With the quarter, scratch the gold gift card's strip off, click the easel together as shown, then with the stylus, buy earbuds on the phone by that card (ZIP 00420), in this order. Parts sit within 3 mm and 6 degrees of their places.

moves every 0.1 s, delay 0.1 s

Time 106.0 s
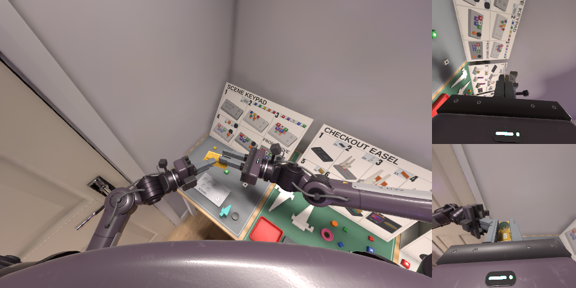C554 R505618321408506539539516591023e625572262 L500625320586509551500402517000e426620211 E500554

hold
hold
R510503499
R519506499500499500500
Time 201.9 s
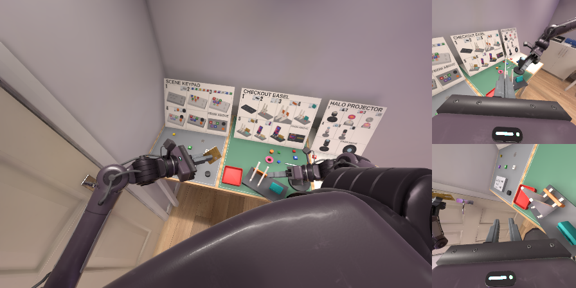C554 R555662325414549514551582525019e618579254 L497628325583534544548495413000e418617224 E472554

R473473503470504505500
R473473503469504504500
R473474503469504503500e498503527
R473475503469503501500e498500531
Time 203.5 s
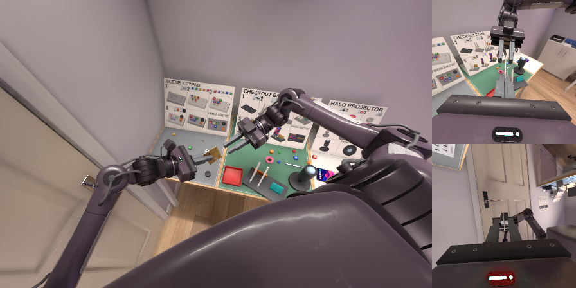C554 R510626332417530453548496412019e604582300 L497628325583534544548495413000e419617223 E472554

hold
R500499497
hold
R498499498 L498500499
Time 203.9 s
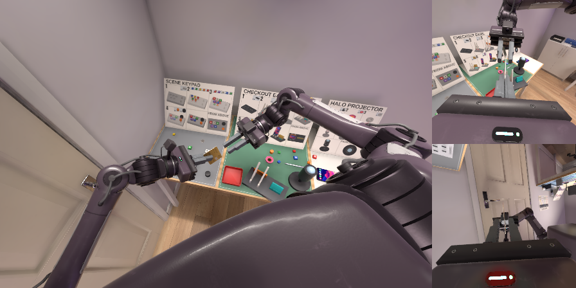C554 R510626332417530453548495412019e604582301 L497628325583534544548495413000e418617224 E472554

R498499497 L498500498
hold
hold
R500499498
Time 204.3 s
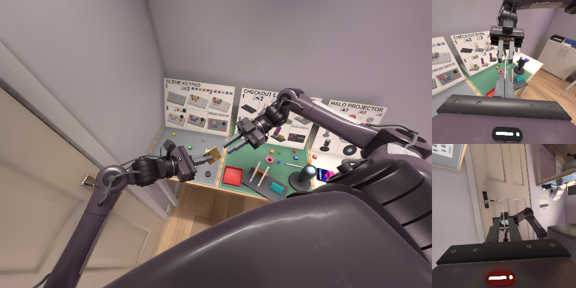C554 R510626331417530453548495412019e604582300 L497628325583534544548495413000e418617223 E472554

hold
R495501496 L499499499
R487505492e497502503
R482507489e496503503
R481507489501499500500
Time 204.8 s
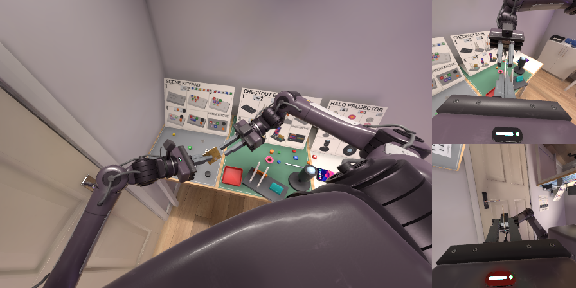C554 R506628330417530453548495412019e603583300 L497628325583534544548495413000e418617223 E472554

R486505491
R494501495
hold
hold
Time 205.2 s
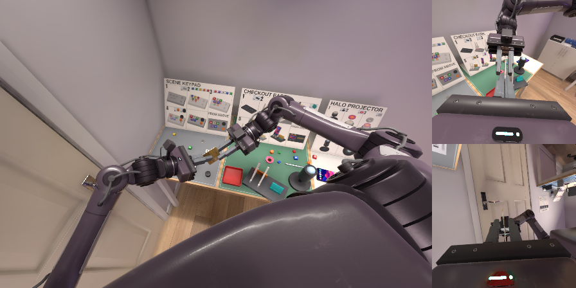C554 R502630327418531452549496413019e602585301 L497628325583534544548495413000e418617223 E472554

R500499498500500500480
hold
hold
hold
hold
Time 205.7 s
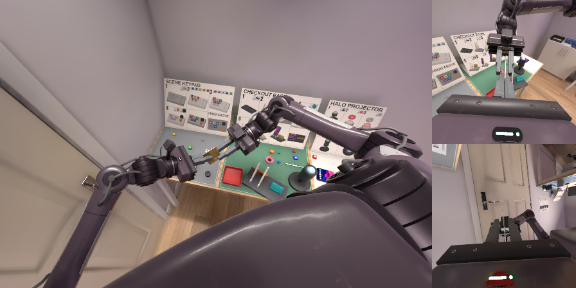C554 R502630327418531452549496413018e602585301 L497628325583534544548495413000e418617223 E472554

hold
hold
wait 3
L500499498500501500525
hold
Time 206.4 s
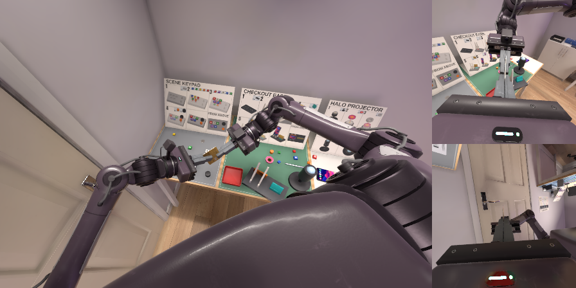C554 R502630327418531452549496413000e602585301 L497628325583534544548495413000e418617223 E472554

hold
hold
hold
hold
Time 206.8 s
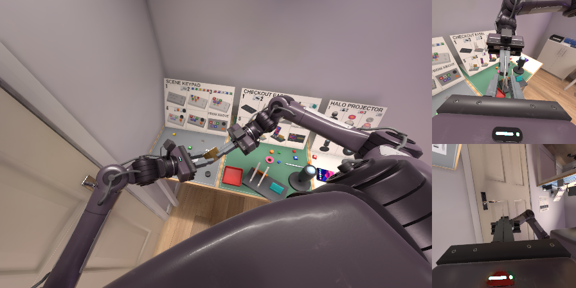C554 R502630327418531452549496413000e602585301 L497628325583534543548495412025e418617224 E472554

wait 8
R504498501
R513495506
R521494508500501499500
R526496507498501495500e508480504
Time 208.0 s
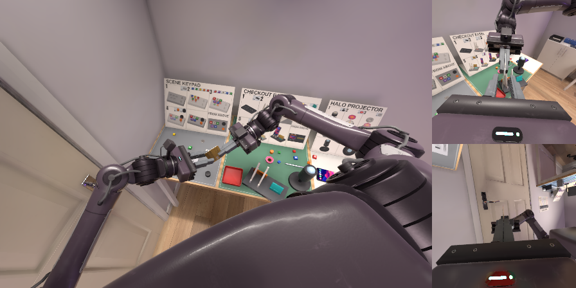C554 R504629329418531452549496413000e603584301 L497628325583534543548495412025e418617224 E472554

R532502503495502489500e510475504
R539511499493504481500e511475501
R544520494491505476500e511471498
R545525493491507474500
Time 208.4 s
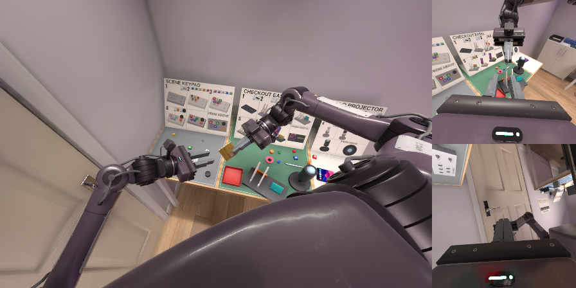C554 R518631331422541453543482412000e608573301 L497628325583534543548495412025e418617224 E472554

R545528494492508473500
R544530494493509473500
R544530495494510474500 L499500499
R543531494495511475500
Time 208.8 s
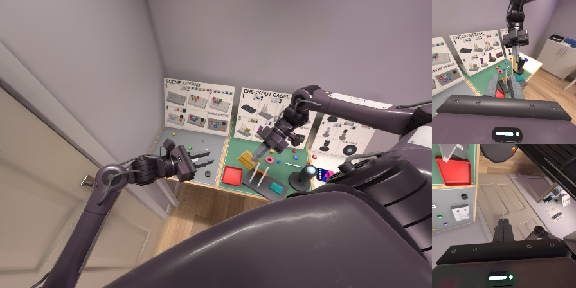C554 R539643330438564455520457412000e611563300 L497627325583534543548495412025e418617224 E472554

R542532495497512476500
R542531495498513476500
R542532495498513476500
R541533496500513478500
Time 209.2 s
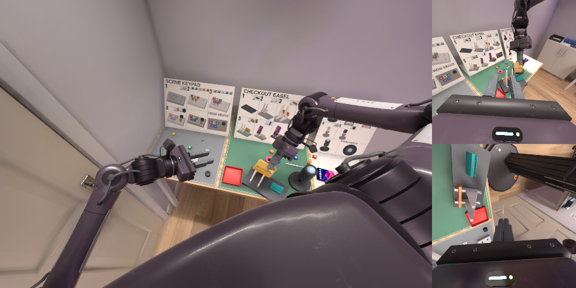C554 R558658328458582461485451414000e613558299 L497628325583534543548495412025e418617224 E472554

R539533496501513480500
R536534495501512482500
R526535493502509486500
R512535492502505491500
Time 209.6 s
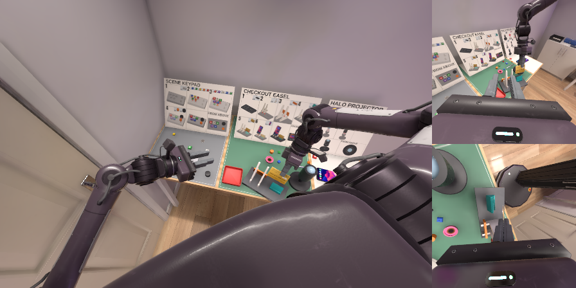C554 R575673327477592467455460420000e613560298 L497628325583534543548495412025e418617224 E472554

R502532492501502496500
R498527492
R497517495
R498506497
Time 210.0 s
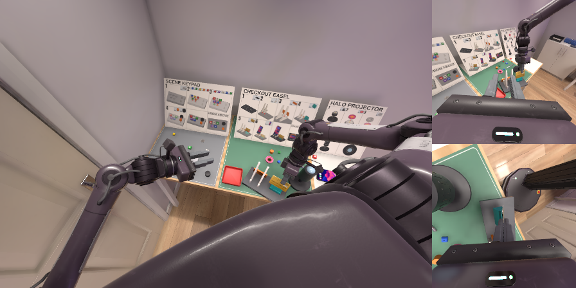C554 R578688325483594469448465422000e611570297 L496628325583534543548495412025e418617224 E472554

hold
hold
R500499499
hold
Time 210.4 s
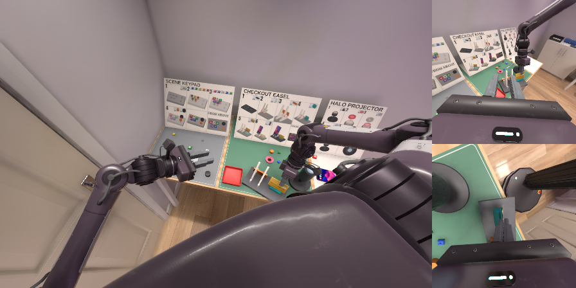C554 R578690324483594469448465422000e611572297 L497628325583534543548495412025e418617224 E472554

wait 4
R500498499
hold
R500499499
hold
hold
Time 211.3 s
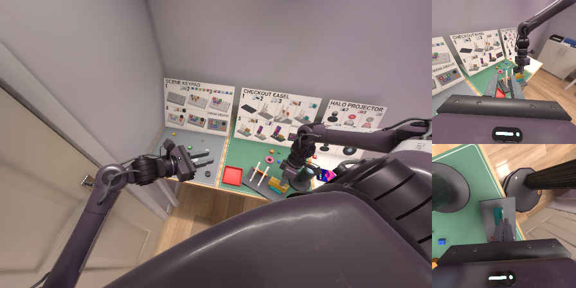C554 R578690324483594469448465422000e611572297 L497628325583534543548495412025e418617224 E472554

R500502499500501499500
R501506498
R501507498500500499500
R500505498
R499504498
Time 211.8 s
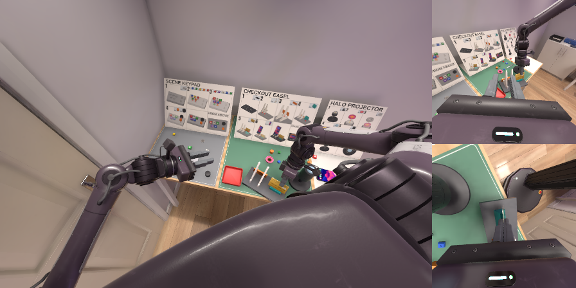C554 R579692324484594469447466423000e610574297 L497628325583534543548495412025e418617224 E472554

R499504497
hold
hold
hold
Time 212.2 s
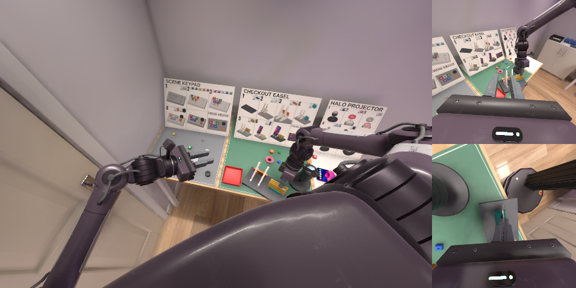C554 R578694324484594469447466422000e609575297 L497628325583534543548495412025e418617224 E472554

hold
R499499499500500500520
hold
hold
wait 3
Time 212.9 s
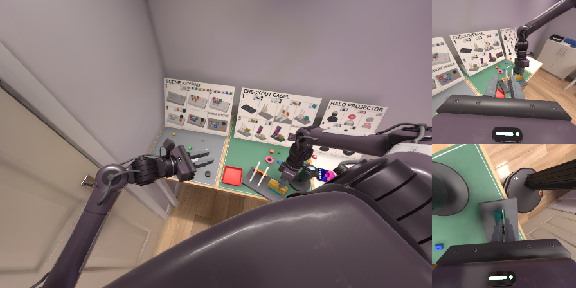C554 R578694324484594469447465422003e609575297 L497628325583534543548495412025e418617224 E472554

R500497499
R502489502
R503479505
R504471506
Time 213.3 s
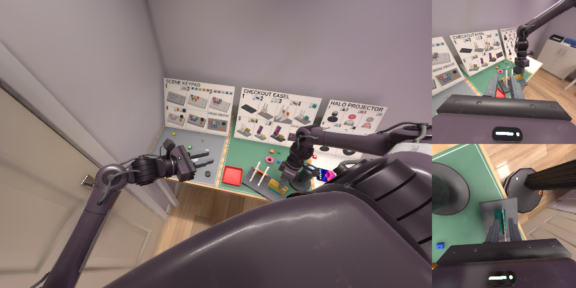C554 R579692325484594469447466422020e610574297 L497628325583534543548495412025e418617224 E472554

R504465507
R503459506
R502454503
R501452500
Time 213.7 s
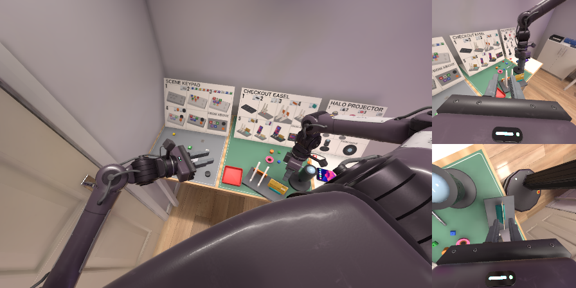C554 R580677328485594469447466422020e612562298 L497628325583534543548495412025e418617224 E472554

R500455498
R499472497
hold
R500499499
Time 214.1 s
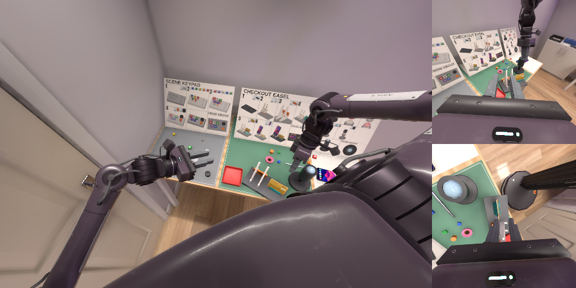C554 R581660329485594469447466422020e614545298 L497628325583534543548495412025e418617224 E472554

hold
hold
hold
B500499498
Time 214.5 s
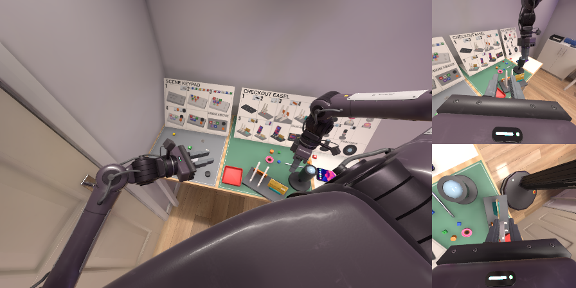C554 R581660329484594469447466422020e613545297 L497628325583534543548495412025e418617224 E472554

B500495491
B500489481
B500483472
B499478463
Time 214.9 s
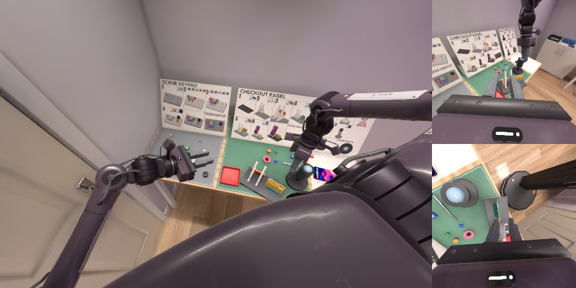C554 R581659329485594469447466422020e615545298 L497628325583534543548495412025e420617225 E472554

B499474454
B499469446
B499465440
B498462434
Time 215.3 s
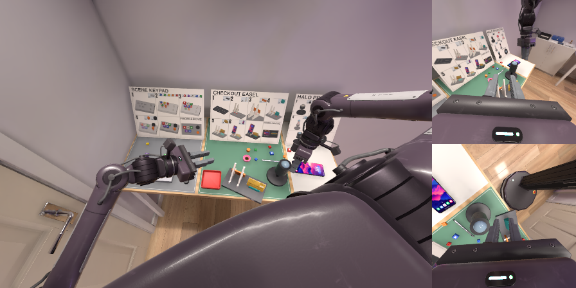C554 R581659329485594469447466422020e614545297 L497628325583534543548495412025e418617224 E472554

B497459429
B497457425
B497455422
B497455421
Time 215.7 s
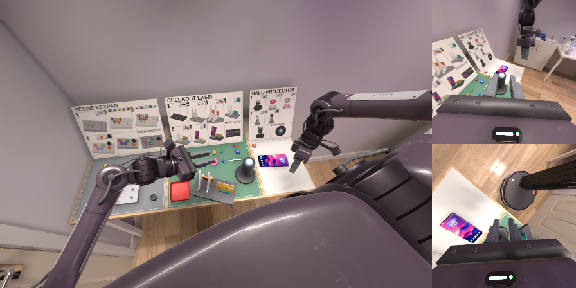C554 R581659328485594469447466422020e614545297 L497628325583534543548495412025e419617224 E472554

B497455422
B497456423
B497457424
B498459428
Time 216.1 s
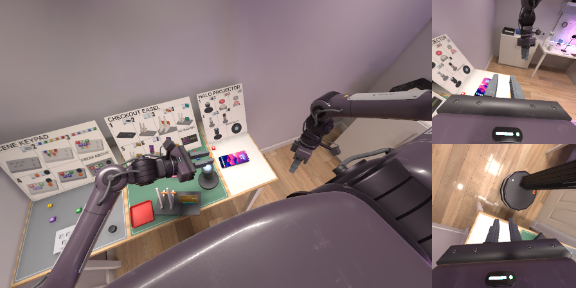C554 R581660328484594469447465423020e613544297 L497628324583534543548495412025e418617223 E472554

B498461433
B498465439
B499469446
B499473453
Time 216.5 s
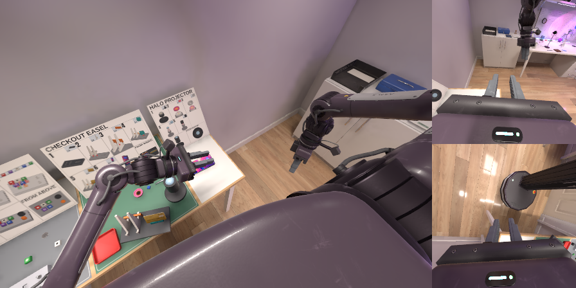C554 R580660328484594469447465423020e613545297 L496628324583535543548495412025e417616223 E472554

B499478461
B500483470
B500488480
B500494490
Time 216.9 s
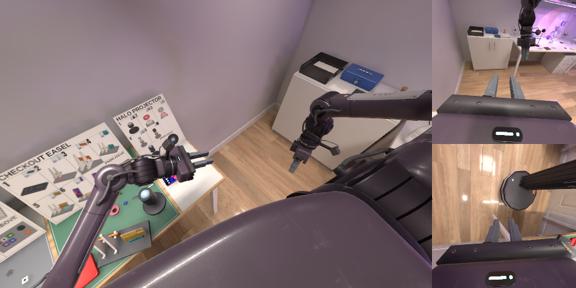C554 R580660328484594469447465422020e614545296 L496628324583534543548495412025e417616224 E472554

hold
hold
R499499498 L499500498
R501504498e500508500 L501504499e502504503
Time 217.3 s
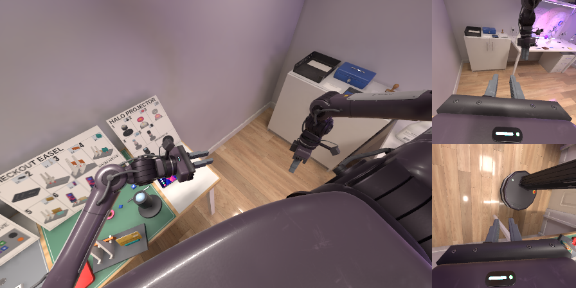C554 R580659328484594469447466422020e613545297 L496628325583534543548495412025e417616224 E472554

R502512498e500515500 L502511499e501512503
R502519499e500522500 L502518499e500519502
R500523499e500527501 L500523499e500521501
R499524499e500529501 L498525498e501521501
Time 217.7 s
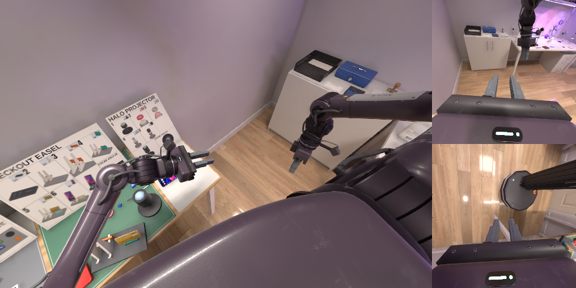C554 R581660329484594469447465422020e613545298 L497628325583534543548495412025e418617224 E472554

R499522498e500526500 L498523497e501520501
R499518497e500522500 L499519498e500519502
R500517497e500521500 L500518498e500519503
R500518498e500522500 L500519498e501520503
